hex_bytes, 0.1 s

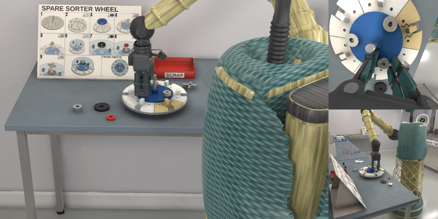R -63 880 1793, 0 100 0, -13 0 -99, 35. Base. Camera 958, 1 47 88, 100 -2 0

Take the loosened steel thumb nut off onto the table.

80B80480081D80DAC9B06800800800
